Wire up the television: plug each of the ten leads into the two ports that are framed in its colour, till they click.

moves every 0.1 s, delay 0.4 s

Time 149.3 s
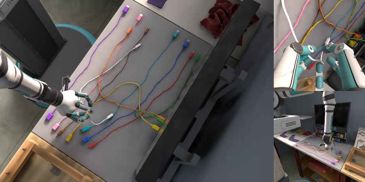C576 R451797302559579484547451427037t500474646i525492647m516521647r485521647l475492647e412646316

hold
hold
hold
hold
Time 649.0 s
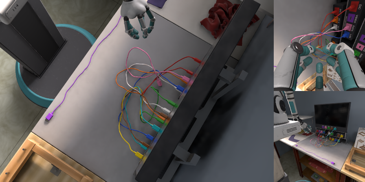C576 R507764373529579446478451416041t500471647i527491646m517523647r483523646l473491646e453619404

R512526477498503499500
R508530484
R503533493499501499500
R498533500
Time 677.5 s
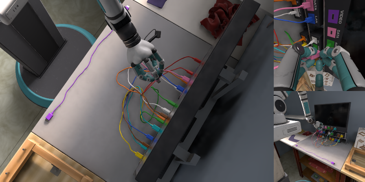C576 R521754328552559438471444423016t500479645i513496643m508511643r492511643l479498645e453623377

R508501497
hold
hold
hold
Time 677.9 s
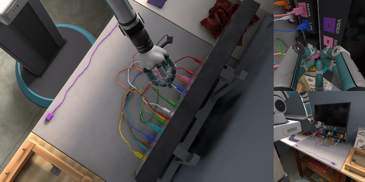C576 R531757324552559438471444422018t500478646i514496644m509512644r491512644l479498645e457629376

R499499499
hold
hold
hold
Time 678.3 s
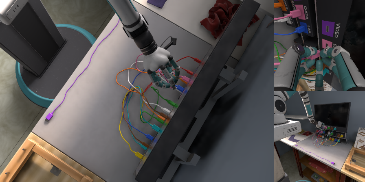C576 R532758324552559438471444422018t500478646i514496644m509512644r491512643l479498645e457629376

R499499499501497500500
R499499497501494500500
R498499496502492499500
R498500496502491499500
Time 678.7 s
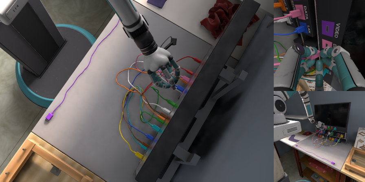C576 R533758324552559438471444422018t500478646i514496644m509512644r491512643l479498645e457629376

R499500496502491500500
R500499496502491500500
R499499496502491500500
R499499496502491500500
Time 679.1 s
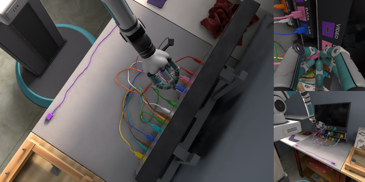C576 R533758323559560446479446418018t500478646i514496644m509512644r491512643l479498645e455628372

R499499496502492500500
R499499496502492500500
R499499496502492500500
R499499497502493500500
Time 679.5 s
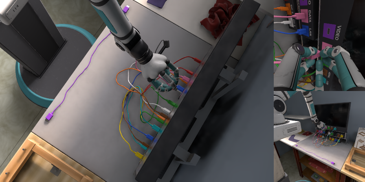C576 R533758321565561456491448415018t500478646i514496644m509512644r491512643l479498645e452627367

hold
hold
hold
hold
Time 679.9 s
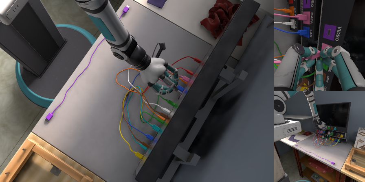C576 R534758320570563465501451413018t500478646i514496644m509512644r491512643l479498645e450627363

hold
R499499499
hold
R500499499t500503498i499500499m499499499l505497498
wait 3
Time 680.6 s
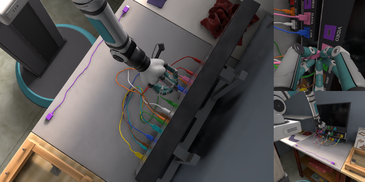C576 R534758320570563466501451413018t500478646i514496644m509512644r491512643l479498645e450627363

hold
R499499499t500506497i496501498m498497498r503496498l509498496
R500499498t500508497i494502497m496495497r504494497l512499495
Ri494502497m496495497r504494497l512499495
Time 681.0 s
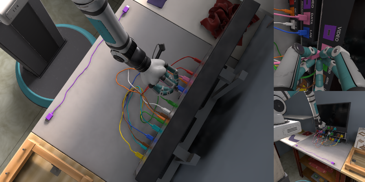C576 R534758320570563466501451413017t500478645i513496643m508511643r491512643l479498645e450627363

R500499499t500508497
Rl511496496
Rm498497498
Rt500510495i494503497m496494496r505495496l514497494
Rt500512494i492504495m494492494r507492494l517497492
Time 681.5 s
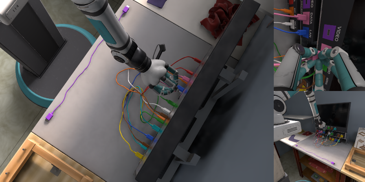C576 R535758319570563466501451413011t500480645i509496641m506508641r493508641l481501643e450628363

Rt500513493i491505494m493491493r508491493l518497491
R499498499502501501500
R499498499503501501500i496505497l516496492
R499497499504501501500t500513492i498504498m493492493
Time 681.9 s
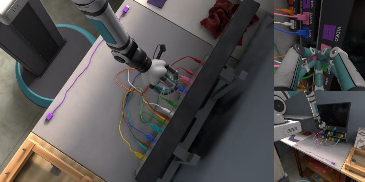C576 R535758319570563466501451413010t500481645i506495640m506507641r494508641l482502643e450628363

R499498499505501502500
R500498498505502502500
R500498498504502502500
R501498499504501501500
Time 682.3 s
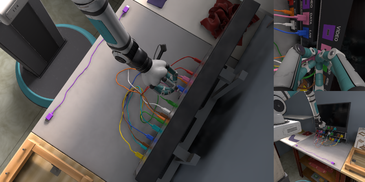C576 R535758319568565467501454411009t500481645i501496637m506507641r494507641l483502643e450627363

R501498499505501501500
R501498497504502501500l516494492
R503498496503501501500
R504499496
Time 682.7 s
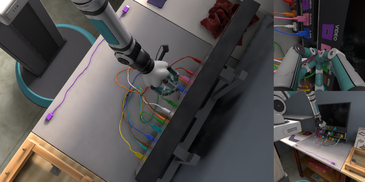C576 R536758319566569470500460408009t500481645i501496637m506507641r494507641l483502643e449626362

R504499497
R503499498
R502499498
R501499498
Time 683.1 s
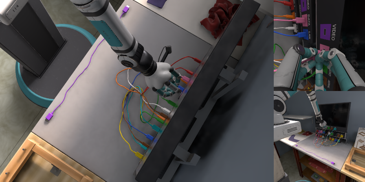C576 R537758318564572473499465406009t500481645i501496637m506507641r494507641l483502643e449627362

Rt500515491i497505497m491490491r508490491l519494490
Rt500517490i494506495m490488489r510487488l522495488
R501498499t500519488i492506493m488486486r511485486l524495486
hold
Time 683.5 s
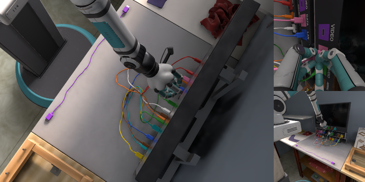C576 R538758317564572473499465406009t500481645i501496636m506507641r494507641l483502643e449627362

R501498499500501499500
R500498500500502497500i494507495m489487487r512485486
R499498501499503494500
R499499500499504494500
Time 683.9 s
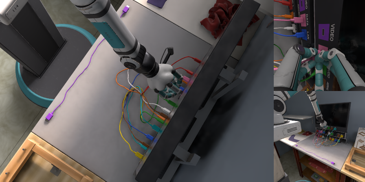C576 R538758317564572473500465406008t500481645i500496635m505505640r494507641l483502643e449627362

R499499499499504495500
R500498498t500517490i498506498m491490490r510487488l522494488
R502498497t500519488i496507496m489487488r511485486l524494486
hold
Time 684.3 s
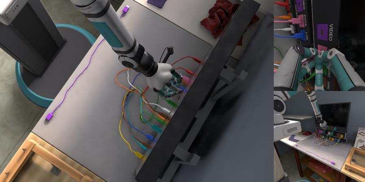C576 R538758317567568470494465407008t500481644i499496635m505505640r494507641l483502643e450628362

R503498496
R504498496l525494485
hold
hold
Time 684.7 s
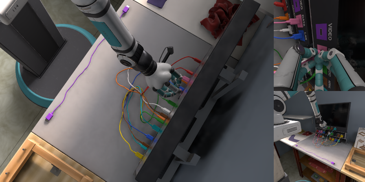C576 R538758317568567469491465407008t500481644i499496635m505505640r494507641l483502643e450628362

R502498498
R500498499500500500500
R499498500i497508497l525493485
R498498500
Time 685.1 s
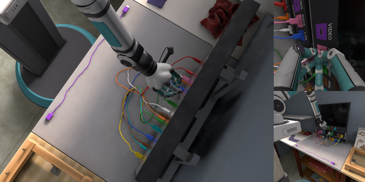C576 R538758317567567469492465407008t500481644i499496635m505505640r494507641l483502643e450628362

R497497500
R497497499t500517490i500507499m491490490r510487489l522492488
Rt500513493i505506503m494494494r506492493l517491492
R498498499
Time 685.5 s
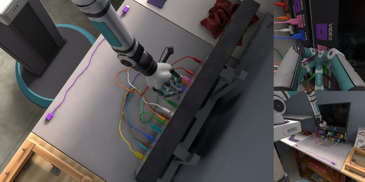C576 R538758317567567469492465407008t500481644i499496635m505505640r494507641l483502643e450628362

Ri501504500
Rt500514492l517490492
R499499500
R499500500
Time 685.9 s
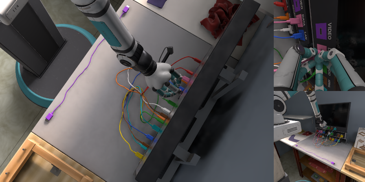C576 R538757317567567469492465407009t500480645i500496636m506506641r494507641l483502643e450627362

R499501500
hold
R500499499
hold
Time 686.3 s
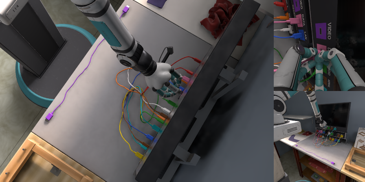C576 R538757317567567469492465407009t500480645i500496636m506505641r494507641l483502643e450627362

R501499498
Rr506492493
R501499498t500516490i498505498m491491491r508490491l520490489
Rt500518489i496506496m490489489r510487489l523491487
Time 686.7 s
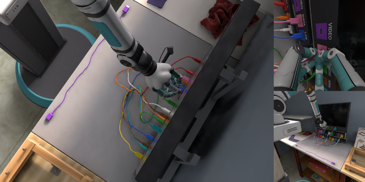C576 R538758317567567469492465407009t500480645i500496636m506505641r494507641l483501643e450628362

Rt500520487i493507494m488487487r511486487l525492485
hold
hold
hold
R501498499500501499500
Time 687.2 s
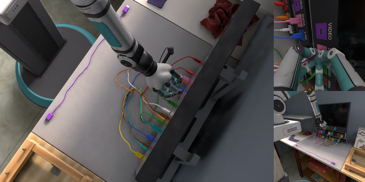C576 R538758317567567469492465407008t500480645i499495635m506505640r494507641l483501643e450628362

R501499498501501498500
R501499497502500498500
hold
R501498497
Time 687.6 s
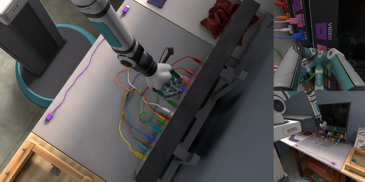C576 R538758317567567469491465407008t500481645i499495635m505504640r494507641l483501643e450628362

R502498498497500501500
R503498499496500502500
R503498499496500501500
R503499498
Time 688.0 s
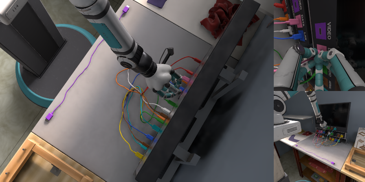C576 R538758316568567470491467406008t500481644i499495635m505504640r494507641l483501643e450628361

R503499497500500499500
R503498497502500498500
R502498497502500498500t500519488i496508496l525491485
R502499497
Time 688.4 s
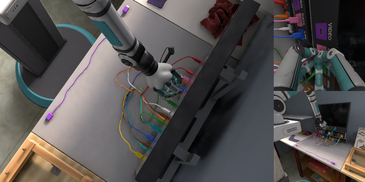C576 R538758317566567467492463408007t500481644i498495634m505504640r494507641l483501643e451628362

hold
hold
R502499498496501494500
R501499499493502490500
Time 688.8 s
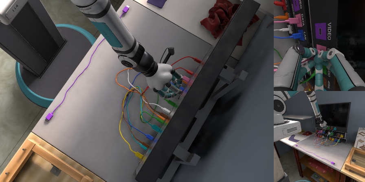C576 R539758316567567469492465407007t500480644i498495634m505504640r494507641l483501643e450628362

R501499499491503488500
R501498499491503487500
R501498499490502487500
R501498498490502487500
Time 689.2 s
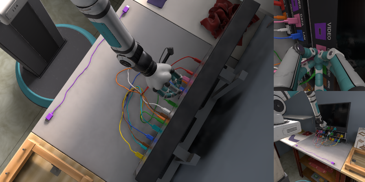C576 R538758317571561465488462408007t500480644i498495634m505504640r494507641l483501643e451630362

R501498498491502487500
R500498498491502488500
R501498498494502492500
hold
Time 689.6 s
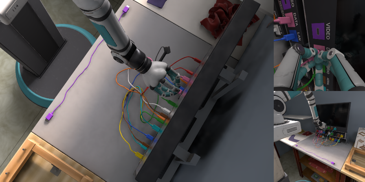C576 R538758317579543456478453415007t500480644i498495634m505504640r495506640l483501643e455636362

Rt500520487m489489488l524490486
hold
hold
R502497497
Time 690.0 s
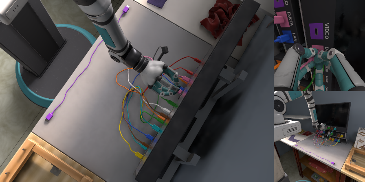C576 R538758317582532452472449419007t500480644i498495634m506504640r495506640l483501642e458641362

hold
R503497497500500497500
R503497496502500497500
R502498495
R503497494
R503497495498501499500
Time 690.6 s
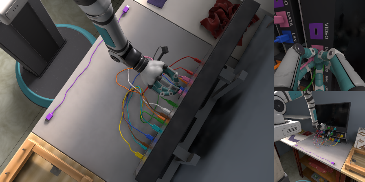C576 R538758317582532452472449419007t500481644i498495634m506504640r495506640l483501642e458641362

R504497496497501500500
R505498497496500501500
R505497497496500501500
R505497496
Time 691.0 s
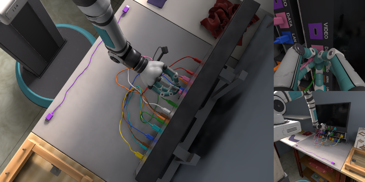C576 R538758317582532453471451418007t500481644i498495634m506504640r495506640l483501642e458641361

R505497495
R505497494500501497500
R505497494502501497500
Rt501519489i497509497l525489487
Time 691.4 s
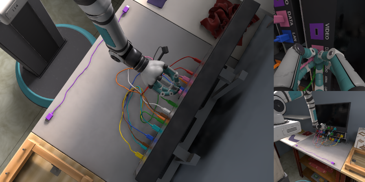C576 R538758317581532451473447420007t500481644i498495634m506504640r495506640l483501642e458641362

R505497494500500498500
hold
hold
hold
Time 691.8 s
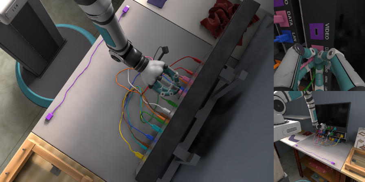C576 R538758317581532451472449419007t500481644i498495634m506503639r495506640l483501642e458641362

hold
R504498495497501494500
R504499496494502491500
R504500496492502489500
R504499496492502489500
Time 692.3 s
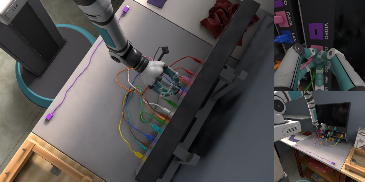C576 R538758317582532452472449419007t500481644i498495634m506503639r495506640l483501642e458641362

R505498496495501492500
hold
R505496495500501497500t501521487i497510496l524488487
R505496494502501497500
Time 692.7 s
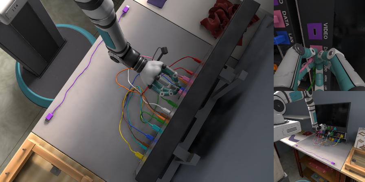C576 R538758317584517448464446424007t500481644i498495634m506503640r495506640l484502642e461649361

R504496494500500498500t501520488
R504497494497500500500
R505498495496500501500
R506499495496501500500
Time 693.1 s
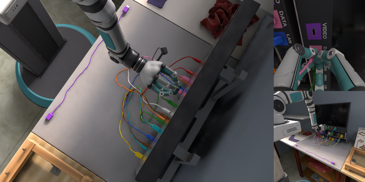C576 R538758317584515448462448424007t500481644i498495634m506503640r496506640l484502642e462650361

R506498495498501499500t501520488l523487488
R505497495501500498500t500519489i495507496l523499485
hold
R504497495500501498500
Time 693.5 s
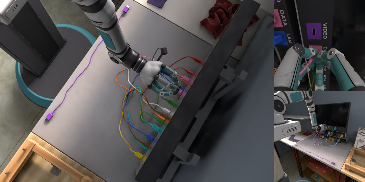C576 R538758317584514447463444426007t500481644i498495634m506503640r496506640l484502642e462651361

R503497495500501498500
R503498495l523497486
hold
hold
